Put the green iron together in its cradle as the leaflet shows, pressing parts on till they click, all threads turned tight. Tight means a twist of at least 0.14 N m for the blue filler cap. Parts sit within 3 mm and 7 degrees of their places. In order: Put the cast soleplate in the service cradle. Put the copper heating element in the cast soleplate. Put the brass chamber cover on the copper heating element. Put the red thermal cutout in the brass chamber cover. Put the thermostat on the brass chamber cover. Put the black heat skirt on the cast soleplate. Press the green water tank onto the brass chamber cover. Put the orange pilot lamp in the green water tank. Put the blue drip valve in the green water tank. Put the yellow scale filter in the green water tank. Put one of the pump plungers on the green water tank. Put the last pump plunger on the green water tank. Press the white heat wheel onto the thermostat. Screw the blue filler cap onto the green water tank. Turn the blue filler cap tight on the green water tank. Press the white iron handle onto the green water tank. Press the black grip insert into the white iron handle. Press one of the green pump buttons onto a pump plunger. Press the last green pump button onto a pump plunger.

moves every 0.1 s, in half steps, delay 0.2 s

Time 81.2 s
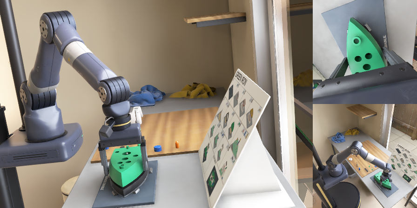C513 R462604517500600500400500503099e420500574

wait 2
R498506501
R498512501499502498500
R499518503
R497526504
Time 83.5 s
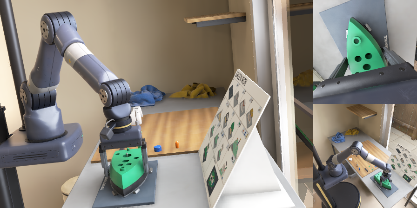C513 R462606518499600500400499503100e420501574

R501496502
R501484502
R505466509
R514444526
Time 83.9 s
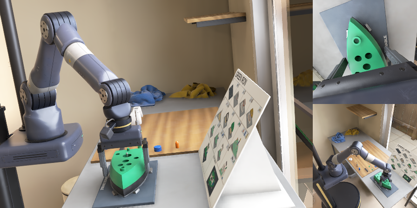C513 R462605518499600500400499503108e420500574

R527438547499500498460
R543454568499502498460
R552476581500502500460
R553492583500500500460
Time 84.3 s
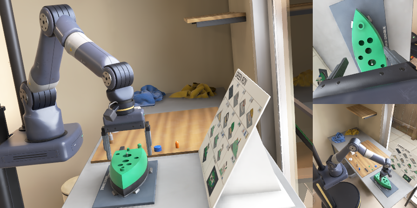C513 R467594525500600499400500504100e419495579

R554498584502500499460
R555500586502500499460
R553500587500500500460
R551500584500500500466
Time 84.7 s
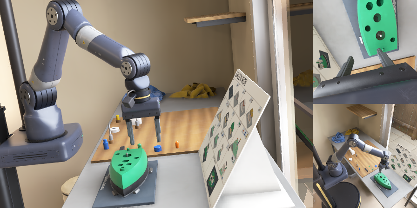C513 R479592543500600500400500504064e423491589

R554502584
R554508584
R552522581
R546542573
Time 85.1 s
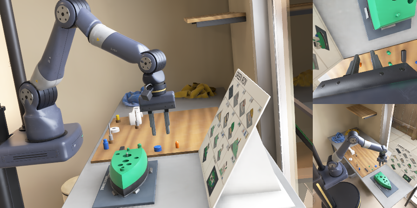C513 R491593562500600499400500504028e428490598

R537548562
R525538539
R512522518
hold
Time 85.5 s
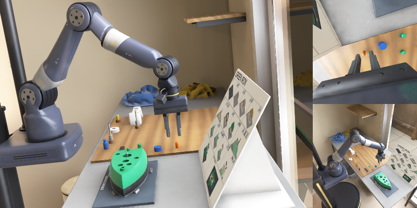C513 R501601577500600499400500504026e436494604

hold
R497498499
hold
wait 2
R497498499
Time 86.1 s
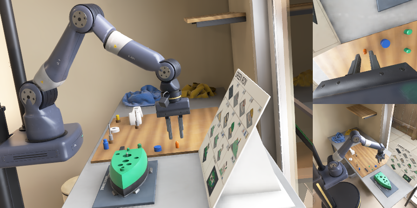C513 R502603578500600500400500504026e438496604

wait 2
R497506499
R497512499
R500516500
R500518500500498500500
R498516501
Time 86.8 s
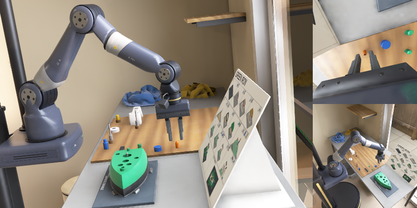C513 R502605578500600500400500504026e439496604

R497510499500500500500
R497506499
hold
R498500501
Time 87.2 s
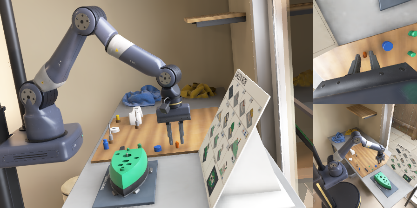C513 R502609578500600500400500503026e440498603

R498500501500500500474
hold
R500498500
hold
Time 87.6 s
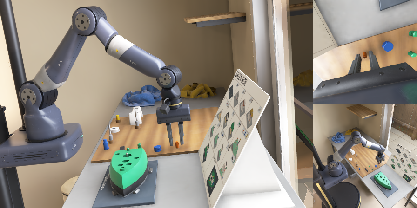C513 R502609578500600500400500503020e440498603

hold
hold
R497496499
R497484499
R494470497
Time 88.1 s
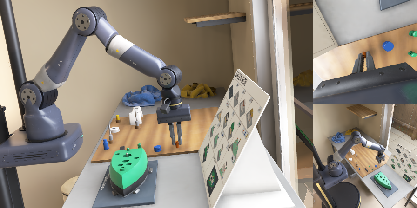C513 R502609578500600500400500503010e441498603

R481446485
R464428471
R448428458
R435438446
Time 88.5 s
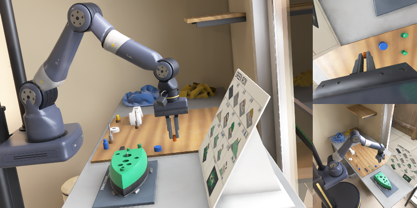C513 R499600576500600500400500503010e437495604

R427460439
R423482437
R422494435
R421498433
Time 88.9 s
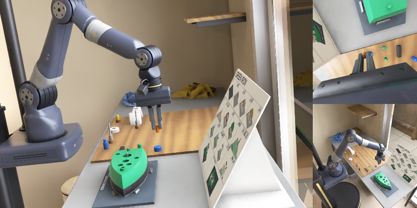C513 R485589564500600500400500503010e425486601

R421500433
R423500432
R426502438
R435504446
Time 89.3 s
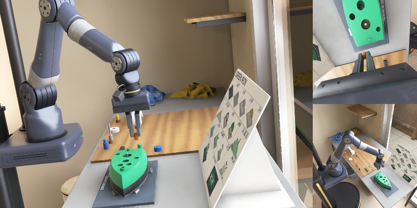C513 R468589549500600500400500503010e417484596

R455512463
R475518479
R490512494
R497504499
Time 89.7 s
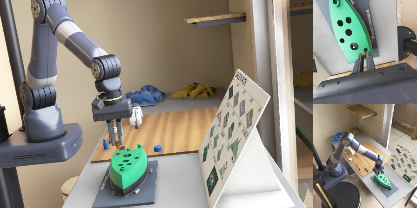C513 R456591539500600500400500503010e411483591

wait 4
R501498502
hold
hold
hold
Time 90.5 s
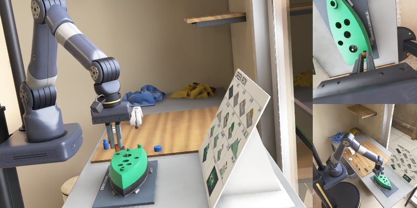C513 R455592538499600500400499503010e411484590

R498502501
R498506501501500502500
R498508501
R498508501
R498510501
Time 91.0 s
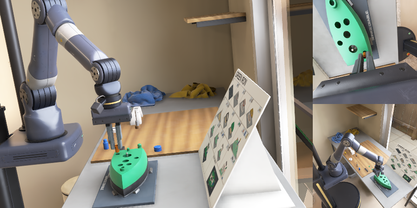C513 R455593538499600500400499503010e412484590

R500512500
R500512500
R498510501
R498510501
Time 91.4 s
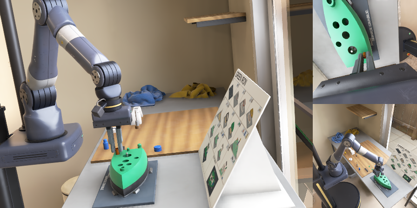C513 R455596538499600500400499503010e413485589

hold
hold
R500500500500500500510
R500500500500500500509
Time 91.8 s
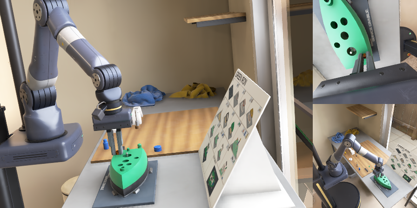C513 R455597538499600500400499503010e413486588

hold
hold
hold
R500490504
R498478508500500500508
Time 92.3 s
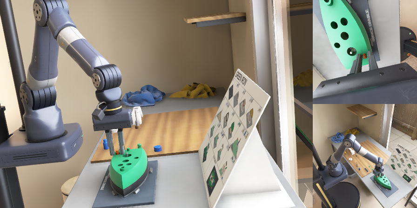C513 R455597538499600500400499503019e413486588

R491474525
R485478549
R480486572
R475494588
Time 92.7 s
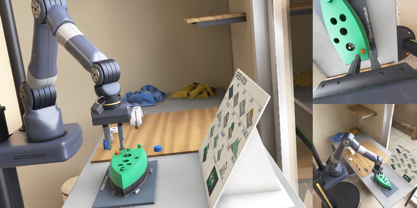C513 R454593542499600500400499503027e412484591

R473498594499500498500
R472500596
R472500596
R474500596
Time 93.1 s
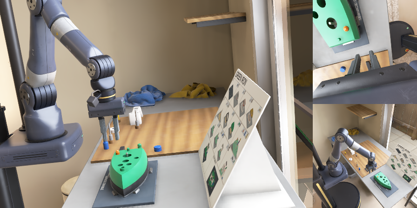C513 R449592561499600499400500503027e406477602

R474500596
R472502596
R475514588
R477532580
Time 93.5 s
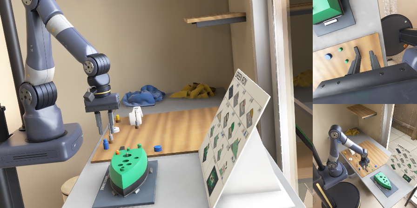C513 R444593580500600499400500503027e398472614

R483536561
R489528535
R496516514
hold
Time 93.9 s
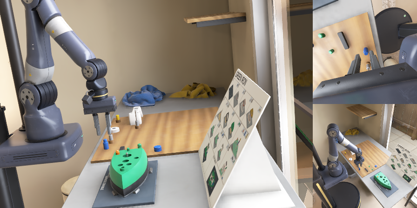C513 R439599598500600499400500503027e396470620

hold
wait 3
R499500498
hold
hold
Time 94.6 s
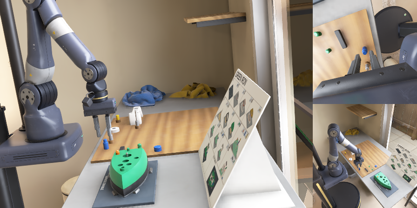C513 R438600599500600500400500503027e398471619

R499506498
R499512498
R500516500
R500518500
R500516500
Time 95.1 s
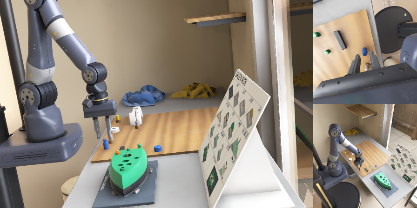C513 R438602599500600500400500503027e399471618

R500512500
R500508500
hold
hold
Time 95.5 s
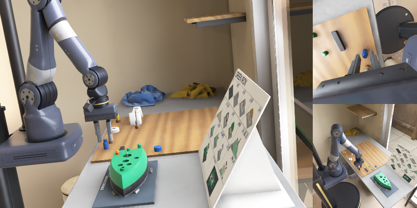C513 R438605599500600500400500503027e403472617

R499500498500502500473
hold
hold
hold
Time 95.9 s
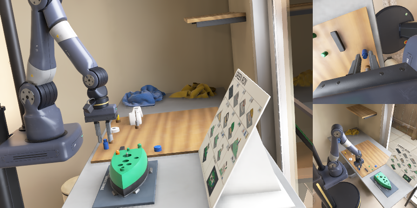C513 R438606599500600500400500504019e403473616

hold
hold
R500496500
R500486500
R502472495
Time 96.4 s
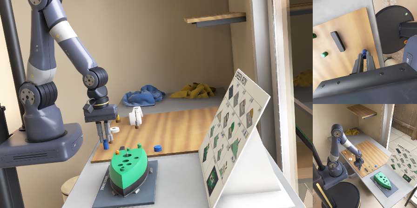C513 R438606599500600500400500504011e403473616

R507450478
R512432459
R516428441
R520438428
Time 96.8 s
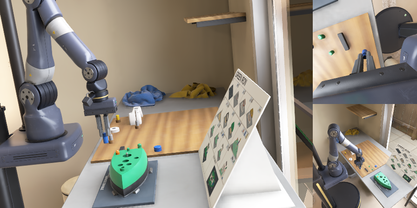C513 R439597595500600500400500504011e398471619

R526456413
R530476407
R531492404
R528498404
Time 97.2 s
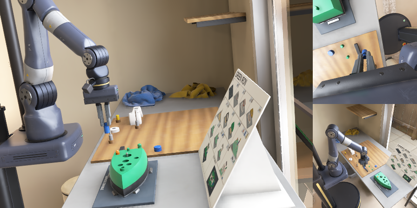C513 R444585579500600500400500504011e394470617

R528500404
R529500405
R531500404
R528500408
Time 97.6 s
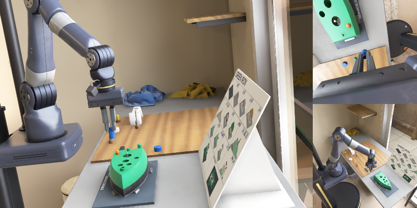C513 R451585557499600500400499504011e402475606

R529500405
R528500408
R526506413
R522512422
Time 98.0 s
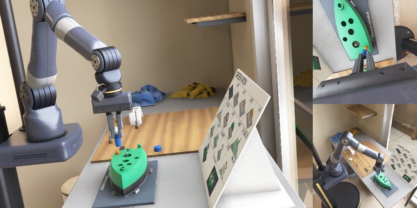C513 R458585536499600500400499504011e410482593

R516518446
R508520473
R504512491
hold
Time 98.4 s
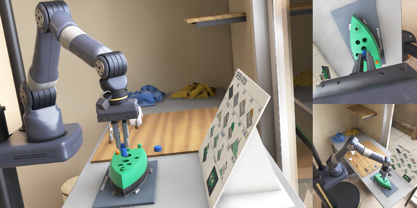C513 R462588522499600500400499505011e416491582

R499500503499500498500
hold
R498498501
hold
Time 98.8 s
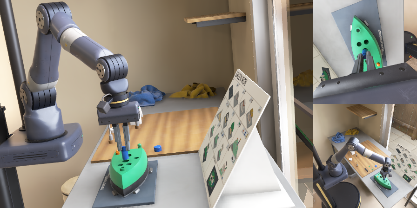C513 R463589521500600500400500504011e416492580

hold
hold
R497498504
hold
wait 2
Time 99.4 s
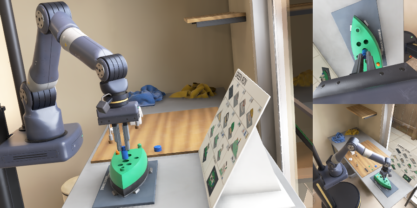C513 R462589521500600500400500504011e416492581

R500500500
R500504500501498502500
R498508501
R498510501
R498510501
R498510501
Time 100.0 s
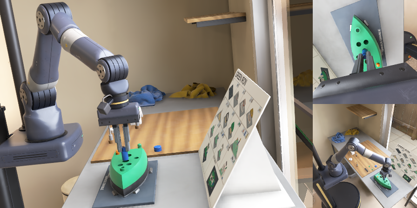C513 R462590521499600500400499504011e417493580

R500508500
R500510500
R498510501
R499510503
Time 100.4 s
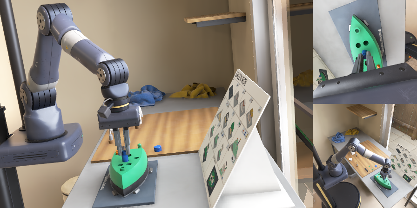C513 R462592521499600500400499504011e417494579

R499510503
R498510501
R498510501
R500510500
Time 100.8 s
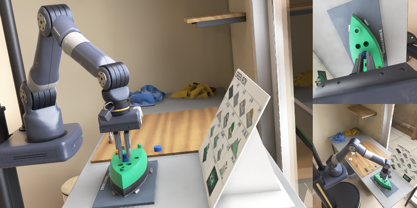C513 R462595521499600500400499504011e418495579

R500508500
R498504501
hold
hold
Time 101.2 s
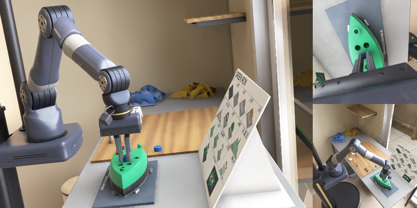C513 R462597521499600500400499504011e418496578

R499500503498500501510
R499500503498500501509
R498500501500500500500
hold
R500496500
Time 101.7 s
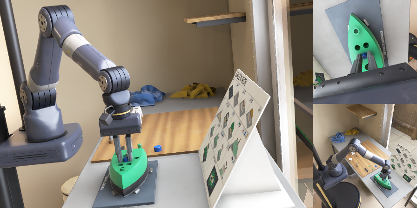C513 R462597521499600499400499504020e418495578

R499484503
R498470510500500500508
R495462530
R493466554
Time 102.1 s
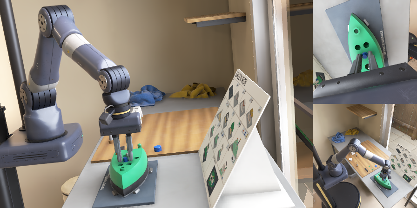C513 R462596521499600499400499504020e418495579

R489480581
R488492597
R488498604
R486500605
